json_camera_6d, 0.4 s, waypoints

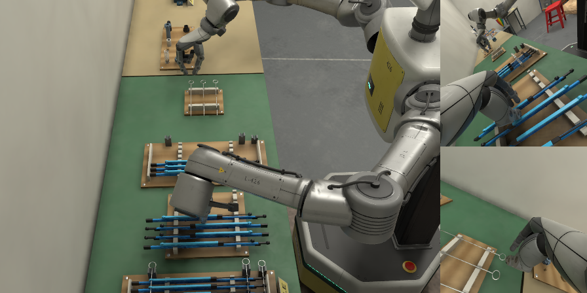R -98 -247 1583, -1 83 55, -100 -2 2, 4, tips 16 36 134, 17 65 136, 7 47 80, -11 43 72. L -41 166 1194, 0 70 71, 0 71 -70, 12, tips 16 -36 134, 26 -64 135, 6 -64 135, -11 -43 71. Base. Camera 1002, 0 -70 -71
{"right": {"position": [-0.098, -0.247, 1.583], "rotation": [-0.027, 0.550, -0.835, -1.000, -0.019, 0.019], "gripper": 0.004, "thumb": [0.016, 0.036, 0.134], "index": [0.017, 0.065, 0.136], "middle": [0.007, 0.047, 0.080], "ring": [-0.011, 0.043, 0.072]}, "left": {"position": [-0.041, 0.166, 1.194], "rotation": [1.000, -0.001, -0.002, 0.000, 0.711, -0.703], "gripper": 0.012, "thumb": [0.016, -0.036, 0.134], "index": [0.026, -0.064, 0.135], "middle": [0.006, -0.064, 0.135], "ring": [-0.011, -0.043, 0.071]}, "base": [0.000, 0.000, 0.000]}

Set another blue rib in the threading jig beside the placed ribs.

{"right": {"position": [-0.099, -0.246, 1.583], "rotation": [-0.025, 0.562, -0.827, -1.000, -0.012, 0.021], "gripper": 0.004, "thumb": [0.016, 0.037, 0.134], "index": [0.016, 0.065, 0.136], "middle": [0.007, 0.047, 0.080], "ring": [-0.010, 0.044, 0.071]}, "left": {"position": [-0.041, 0.167, 1.194], "rotation": [1.000, -0.003, -0.006, -0.002, 0.718, -0.696], "gripper": 0.000, "thumb": [0.017, -0.042, 0.134], "index": [0.026, -0.055, 0.135], "middle": [0.006, -0.057, 0.136], "ring": [-0.011, -0.043, 0.071]}, "base": [0.000, 0.000, 0.000]}
